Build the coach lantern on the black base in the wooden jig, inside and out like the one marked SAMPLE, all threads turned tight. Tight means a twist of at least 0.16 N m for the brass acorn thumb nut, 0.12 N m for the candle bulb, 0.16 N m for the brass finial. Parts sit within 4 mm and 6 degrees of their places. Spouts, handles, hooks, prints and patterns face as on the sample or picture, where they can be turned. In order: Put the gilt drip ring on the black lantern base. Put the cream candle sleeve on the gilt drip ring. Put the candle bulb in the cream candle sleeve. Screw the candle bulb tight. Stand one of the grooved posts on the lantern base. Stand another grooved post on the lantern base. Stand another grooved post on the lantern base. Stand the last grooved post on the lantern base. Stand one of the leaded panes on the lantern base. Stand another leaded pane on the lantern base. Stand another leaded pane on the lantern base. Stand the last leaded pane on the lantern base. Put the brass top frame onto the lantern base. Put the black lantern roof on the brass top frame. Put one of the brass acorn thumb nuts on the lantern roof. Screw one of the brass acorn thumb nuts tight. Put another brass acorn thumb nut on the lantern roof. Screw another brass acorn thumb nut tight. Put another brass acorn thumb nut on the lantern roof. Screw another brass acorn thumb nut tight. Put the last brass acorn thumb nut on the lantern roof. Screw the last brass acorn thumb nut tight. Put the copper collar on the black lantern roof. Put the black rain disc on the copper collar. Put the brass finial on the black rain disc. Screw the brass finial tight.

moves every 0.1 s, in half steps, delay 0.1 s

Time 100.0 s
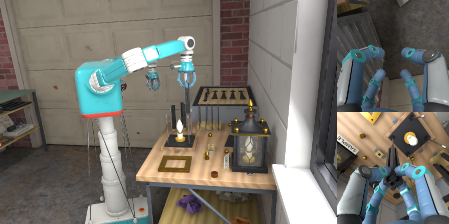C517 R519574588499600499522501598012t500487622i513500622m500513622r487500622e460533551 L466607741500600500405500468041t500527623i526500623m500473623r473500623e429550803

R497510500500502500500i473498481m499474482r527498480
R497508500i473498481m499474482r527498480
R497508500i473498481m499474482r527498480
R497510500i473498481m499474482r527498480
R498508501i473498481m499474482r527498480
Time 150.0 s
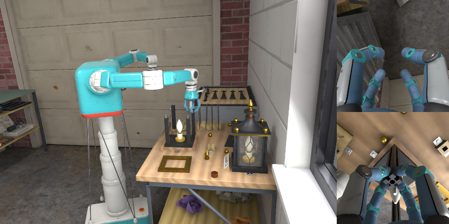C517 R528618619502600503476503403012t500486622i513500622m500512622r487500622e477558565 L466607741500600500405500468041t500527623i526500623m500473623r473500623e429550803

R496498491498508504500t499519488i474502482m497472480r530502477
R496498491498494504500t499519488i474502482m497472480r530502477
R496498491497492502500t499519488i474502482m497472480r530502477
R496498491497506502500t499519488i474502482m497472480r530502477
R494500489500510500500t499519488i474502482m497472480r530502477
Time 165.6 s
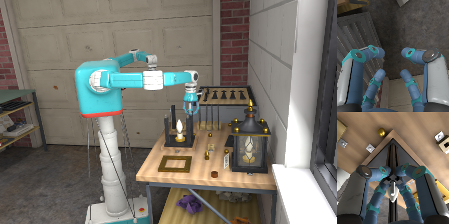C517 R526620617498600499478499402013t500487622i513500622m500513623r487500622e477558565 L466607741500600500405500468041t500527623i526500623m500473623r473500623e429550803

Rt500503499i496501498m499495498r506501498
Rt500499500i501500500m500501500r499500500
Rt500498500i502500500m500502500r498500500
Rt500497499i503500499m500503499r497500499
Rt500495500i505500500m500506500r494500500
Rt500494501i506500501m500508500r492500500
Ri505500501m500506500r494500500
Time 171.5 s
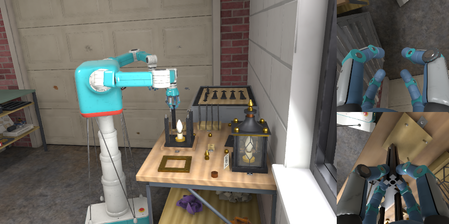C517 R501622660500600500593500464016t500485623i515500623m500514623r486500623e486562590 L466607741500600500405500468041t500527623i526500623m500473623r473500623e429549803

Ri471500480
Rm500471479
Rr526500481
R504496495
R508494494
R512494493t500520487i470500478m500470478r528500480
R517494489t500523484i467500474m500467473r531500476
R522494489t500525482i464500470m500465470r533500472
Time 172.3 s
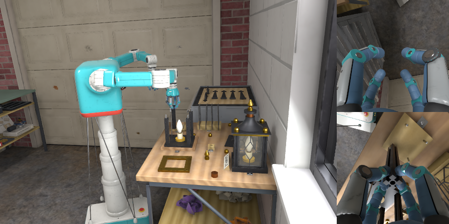C517 R501622661499600500593501464012t500487622i513500622m500512623r487500622e486562590 L466607741500600500405500468041t500527623i526500623m500473623r473500623e429549803

R526494488t500527480i463500468m500464468r535500470
R531494484
R535492483
R538492481
R538494481
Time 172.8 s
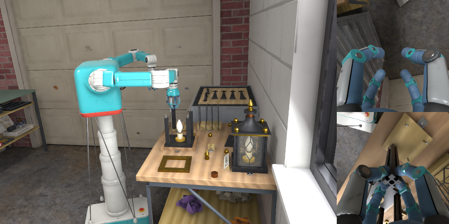C517 R502622660498600501594502465011t500484623i513500622m500509622r487500622e486562590 L465607741501600500405500468041t500527623i526500623m500473623r473500623e429549803

R537494482
Rt500532478m500470471
hold
hold
R523494487
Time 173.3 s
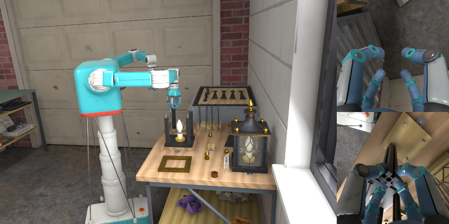C517 R503622660498600501593503465011t500481624i513500622m500505620r487500622e486562590 L465607741501600500405501468041t500527623i526500623m500473623r473500623e429549803

R511496492
R504496495
R498496497
R496496498
hold
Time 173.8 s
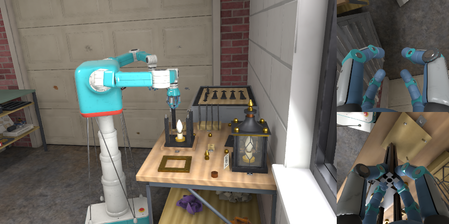C517 R502622660499600501593501464011t500482624i513500622m500507621r487500622e486562590 L466607741500600500405500468041t500527623i526500623m500473623r473500623e429549804

hold
R494498499t500517491i478500486m500482487r521500487
R488498501t500499500i499500500m500499500r501500500
Rt500498500i501500500m500501500r499500500
Rt500497500i502500500m500501500r498500500
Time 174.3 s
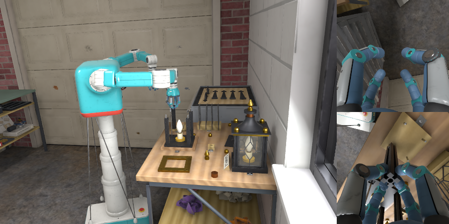C517 R502622660500600500593500463015t500481624i515500623m500510622r485500623e486562590 L466607741500600500405500468041t500527623i526500623m500473623r473500623e429549803

R491498502t500496500i503500499m500502499r497500499
Rt500495500i507500500m500509500r493500500
Rt500498500i507500500m500511500
Ri505500500m500512500
Rt500502500i501500500m500505501
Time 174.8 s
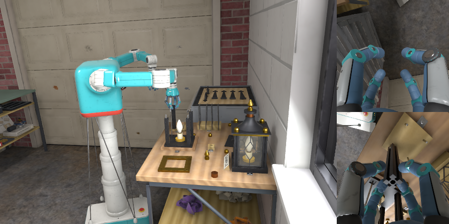C517 R501622660500600500593500464029t500476624i522500623m500519622r479500623e486562590 L466607741500600500405500468041t500527623i526500623m500473623r473500623e429549803

Rm500501501
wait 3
Rt500499499i501500500m500501500r499500500
hold
hold
Rt500499500
hold
hold
Rt500504500i495500500m500495500r505500500
hold
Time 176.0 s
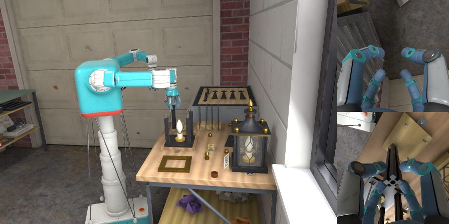C517 R501622661500600500593500464033t500477623i523500623m500523623r477500623e486562590 L466607741500600500405500468041t500527623i526500623m500473623r473500623e429549803

Rt500505500i495500500m500495500
Rt500504500i495500500m500495500r505500500
Rt500504500i495500500m500495500r505500500
Rt500504500i495500500m500495500r505500500
Rt500504500i495500500m500494500r505500500
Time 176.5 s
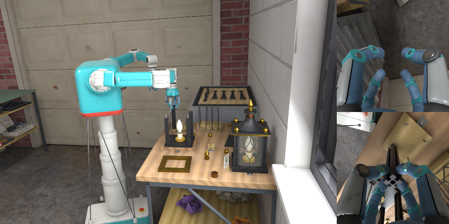C517 R501622661500600500593500464019t500484623i516500623m500516623r484500623e486562590 L466607741500600500405500468041t500527623i526500623m500473623r473500623e429549803

Rt500499500i500500499m500494500r505500500
Rt500510495i484500491m500484491r515500492
Rt500520487i471500479m500471478r528500479
Rt500521487i470500479m500471478r528500479
Rt500519488m500472479
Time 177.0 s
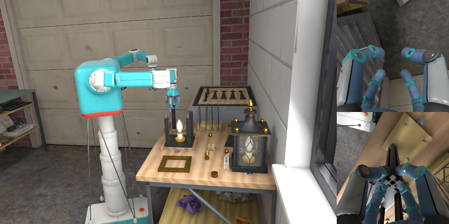C517 R501622661500600500593500464013t500486622i514500622m500513623r487500623e486562590 L466607741500600500405500468041t500527623i526500623m500473623r473500623e429549803

Ri472500481
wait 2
R500494497
R502492496500504500500
R504492495500508500500t500519488i471500480m500471478r528500479
R505490494500514500500t500522485i468500475m500468473r531500475
R505488494499518498500t500524483i465500471m500465469r534500471
R505488494499520498500t500525481i464500469m500464467r535500469
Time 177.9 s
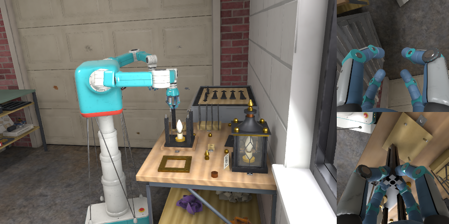C517 R501622660499600500591501458012t500487622i514500622m500512623r488500622e486562590 L466607741500600500405500468041t500527623i526500623m500473623r473500623e429549803

R505488494500520497500
R504488492502522499500
R504490492499522498500
R504490495499520498500m500465468r533500470
R504490495499518498500
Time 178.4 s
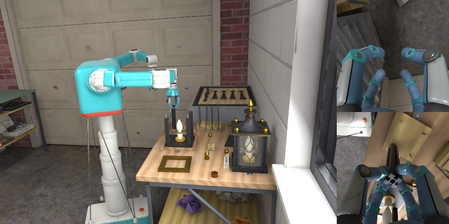C517 R501622660500600500583500445013t500486622i515500623m500512622r489500622e486562590 L466607741500600500405500468041t500527623i526500623m500473623r473500623e429549803

R504490495500516500500m501465469r533500471
R504490495
Ri461499467m501465469r532499472
Ri461499467m501466469
Ri461499467m501466470r532499473
R504490495499510498500i461499467m502466470r532499473
R504492495499514498500i461499467m502466470r532499473
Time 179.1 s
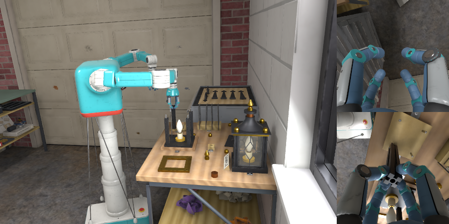C517 R501622660499600500580501440013t500485622i516500623m500512622r489500622e486562590 L466607741500600500405500468041t500527623i526500623m500473623r473500623e429549803

R504492495499518498500i461499467m502466470r532499473
R504492495499520498500i460499467m502466470r531499473
R502492493499522498500t501527480i460499466m502466469r531499473
R502492493499520498500t501528480i460499466m502466470r532499473
R502492493500516500500t501528480i460499467m503466471r532499473
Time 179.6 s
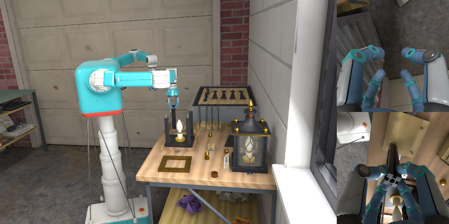C517 R501622660500600500574500432014t500484623i516500623m500512622r488500622e486562590 L466607741500600500405500468041t500527623i526500623m500473623r473500623e429549803

Rt501528480i460499466m503466470r533498472
Rt501528480i460498466m503466470r533498472
R501492492499508498500t501528480i460498466m503465470r533498472
Rt501528480i460498466m503465470r533498472
Rt501528480i460498466m503465470r533498472
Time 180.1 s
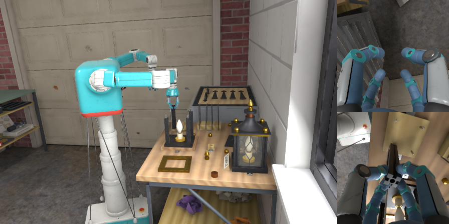C517 R501622660500600501572501430015t500484623i516500623m500512622r488500622e486562589 L466607741500600500405500468041t500527623i526500623m500473623r473500623e429549803

R502494493499502498500t500516491i476499486m502480487r519499488
R501494494499492498500t500500499i499500500m500499500r501500500
R499494496499482498500t500498500i501500500m500501500r499500500
R498496497500476500500t500497500i502500500m500502500r498500500
R497498500500474500500t500497500i502500499m500503500r497500500
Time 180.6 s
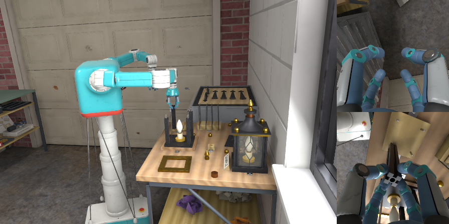C517 R501622660500600500579500439019t500481623i519500624m500514623r486500623e486562589 L466607741500600500405500468041t500527623i526500623m500473623r473500623e429549803

R497498502500470500500t500496500i503500499m500507500r493500500
R498498504500470500500t500498500i503500499
R498496504500472500500i502500499r495500500
R498496501499480498500i501500500
R497496500499490498500r498500501
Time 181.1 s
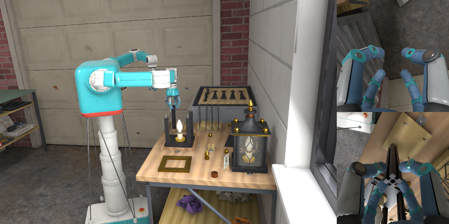C517 R501622660500600500592500461029t500478623i522500623m500521623r480500623e486562590 L466607741500600500405500468041t500527623i526500623m500473623r473500623e429549803

Rm500501500
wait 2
Rm500510500
hold
Rm500510500
Rm500511500
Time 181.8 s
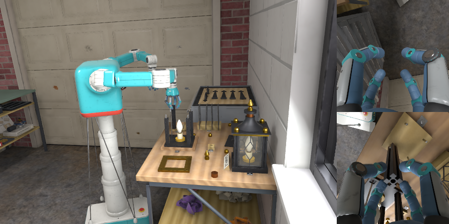C517 R501622660501600500593499463035t500478623i522500623m500527623r478500623e486562590 L466607741500600500405500468041t500527623i526500623m500473623r473500623e429549803

Rm500510500
hold
hold
hold
hold
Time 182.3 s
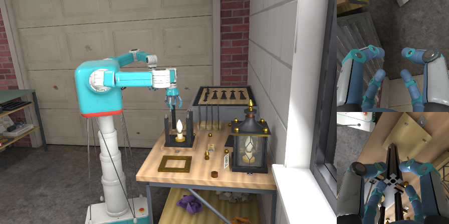C517 R501622660500600500593499463048t500478623i522500623m500539623r478500623e486562590 L466607741500600500405500468041t500527623i526500623m500473623r473500623e429549803

R490496503
R480494507
R477492510
R479494509
R485496504
hold
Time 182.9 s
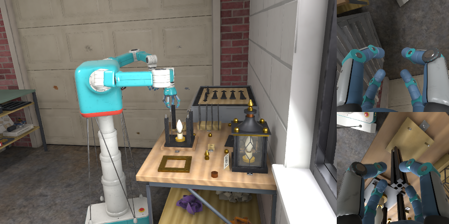C517 R497621662501600500593499463048t500478623i522500623m500540623r478500623e486561591 L466607741500600500405500468041t500527623i526500623m500473623r473500623e429549803

hold
hold
Ri493500501r507500501
hold
Ri493500501r507500501
Ri491500499r509500499
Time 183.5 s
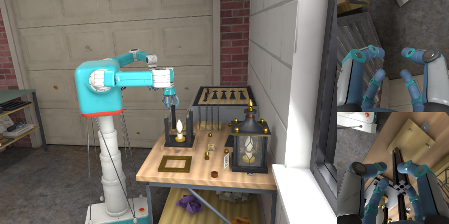C517 R496621662501600500593499463048t500478623i518500625m500540623r483500625e486561591 L466607741500600500405500468041t500527623i526500623m500473623r473500623e429549803

Ri492500498r508500498
hold
Ri496500499r503500499
Ri498500500
hold
hold
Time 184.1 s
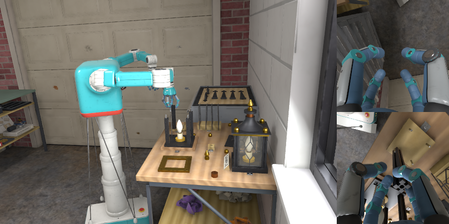C517 R496621662500600500593499463048t500478623i508500623m500540623r491500623e486561591 L466607741500600500405500468041t500527623i526500623m500473623r473500623e429549803

Ri498500500r502500500
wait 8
R502496499
R506496498
R509498496
R509498496
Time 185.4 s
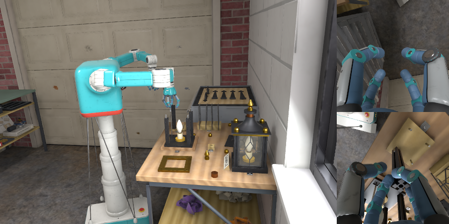C517 R497621662500600500593500463048t500478623i507500623m500540623r493500623e486561591 L466607741500600500405500468041t500527623i526500623m500473623r473500623e429549803

R512498493500500500500
R517498492
R518498491
R523498490
R526498488i501500500
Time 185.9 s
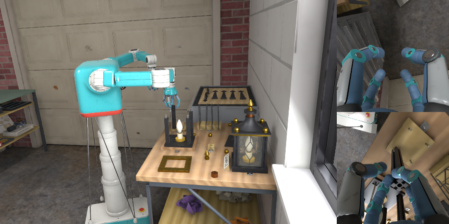C517 R498621662499600500593501464048t500478623i507500623m500540623r493500623e486562591 L465607741500600500405500468041t500527623i526500623m500473623r473500623e429549803

R529498485
hold
R530498487
hold
hold
R532498486i499500500
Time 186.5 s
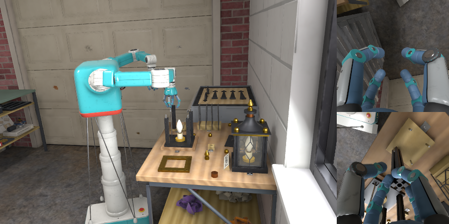C517 R498621662498600501594502465048t500478623i507500623m500540623r493500623e486562591 L465607741501600500405501468041t500527623i526500623m500473623r473500623e429549803

R533498485
R536498485i499500501
R538498484
R539498483
R541498481
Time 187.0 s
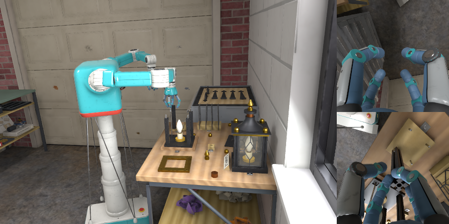C517 R498621662498600501594502465048t500478623i506500624m500540623r493500623e486562591 L465607741501600500405501468041t500527623i526500623m500473623r473500623e429549803

R543498480
R544498479
R547498479
R549498478
R550498477
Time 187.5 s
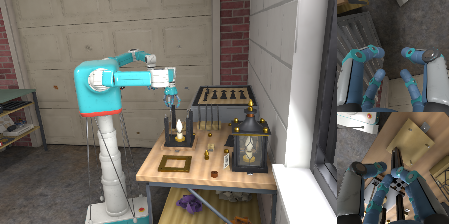C517 R498621662497600501594503465048t500478623i506500624m500540623r493500624e486562591 L464606741501600500405501468041t500527623i526500623m500473623r473500623e429549803

R552498476
hold
R510504497501500502500i502500499
Ri505500500r502500499
R514502495i507500500
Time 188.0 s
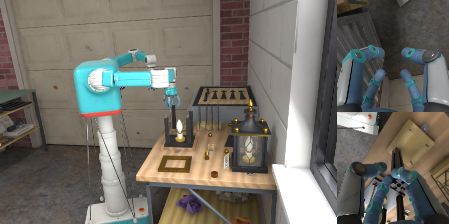C517 R498621662496600502594504465048t500478623i506500624m500540623r493500623e486562591 L465606741501600500405501468041t500527623i526500623m500473623r473500623e429549803

Rr502500499
hold
Ri505500503r502500499
R518498494499502496500
R524498492498502494500
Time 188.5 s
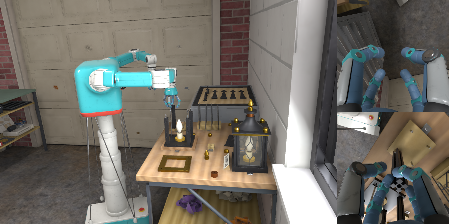C517 R498621662495600502594505466048t500478623i509500622m500540623r494500623e486563591 L465607741500600500405500468041t500527623i526500623m500473623r473500623e429549804

R527498489498502494500i496500500r499500500
R533498487498502494500i494500500r499500501
R538498484497504492500i493500499
R541500481i493500499
R546500478497504492500i494500497r501500500
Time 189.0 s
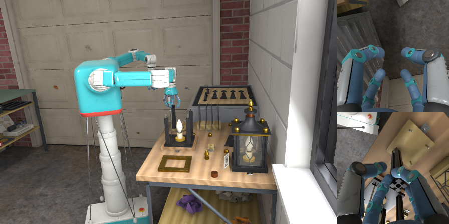C517 R498621662497600501594503465048t500478623i506500624m500540623r492500624e486562591 L465607741501600500405501468041t500527623i526500623m500473623r473500623e429549803

R549500475498504491500i495500496r502500499
hold
R549500475496504491500
hold
hold
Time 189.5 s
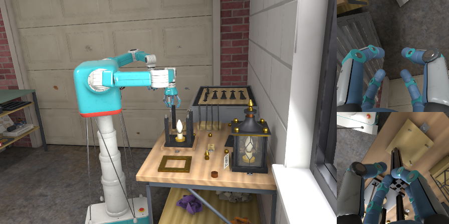C517 R498621662498600501594502465048t500478623i506500623m500540623r492500624e486562591 L464606741501600500405501468041t500527623i526500623m500473623r473500623e429549803

hold
hold
hold
hold
hold
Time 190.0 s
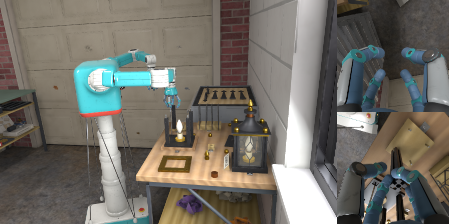C517 R498621662498600500594502465048t500478623i506500623m500540623r492500624e486562591 L464606741501600500405501468041t500527623i526500623m500473623r473500623e429549803

hold
hold
hold
hold
hold
